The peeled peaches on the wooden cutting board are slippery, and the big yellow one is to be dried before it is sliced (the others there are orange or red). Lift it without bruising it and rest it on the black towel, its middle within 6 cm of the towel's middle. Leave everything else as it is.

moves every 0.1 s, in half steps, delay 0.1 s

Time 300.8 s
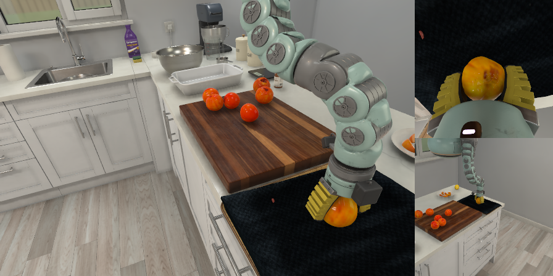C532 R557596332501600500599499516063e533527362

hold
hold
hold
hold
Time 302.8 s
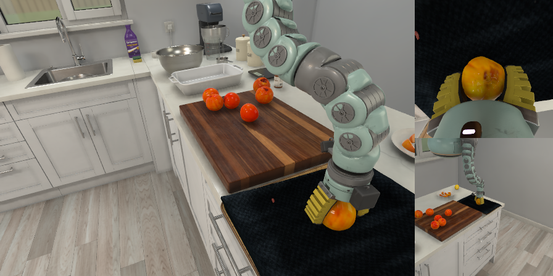C532 R557598332500600500599500516064e534528362

hold
hold
R500492500500500500509
R500472500
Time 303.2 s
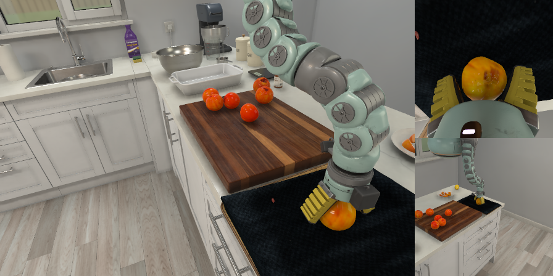C532 R557598332500600500599500516080e534528362

R500448500
R499422502e473472497
R501404498e473464490
R501402498
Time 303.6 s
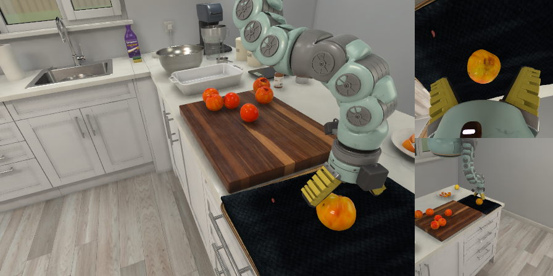C532 R557584332501600499599499516087e530525363

R500420500
R500456500
R500488500
hold
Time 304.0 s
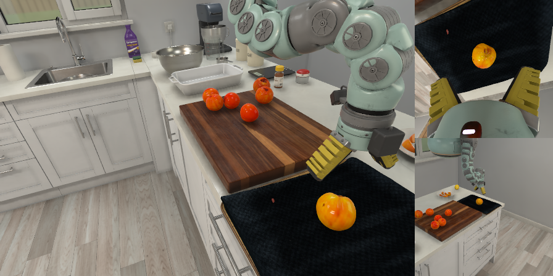C532 R557571332500600499599500516087e528519363

hold
hold
hold
hold
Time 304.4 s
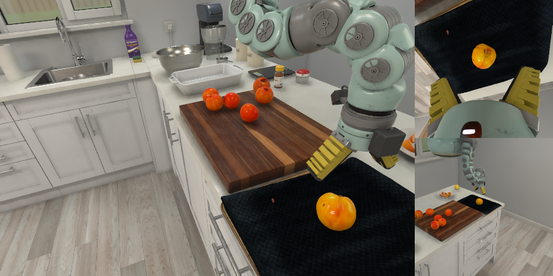C532 R557571332500600500599500516087e529519362

hold
hold
hold
hold
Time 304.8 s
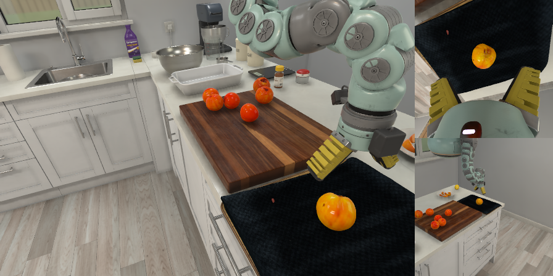C532 R557571332500600500599500516087e529519362

hold
hold
hold
hold
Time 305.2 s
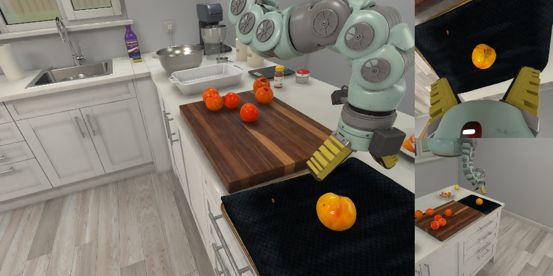C532 R557571332500600500599500516087e529519362

hold
hold
hold
hold
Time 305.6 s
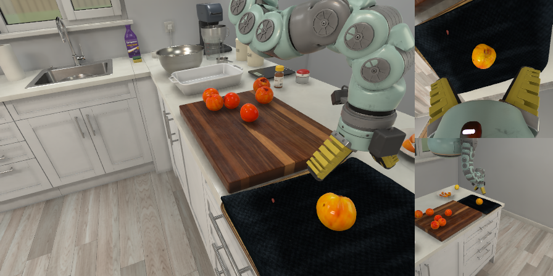C532 R557571332500600500599500516087e529519362

done
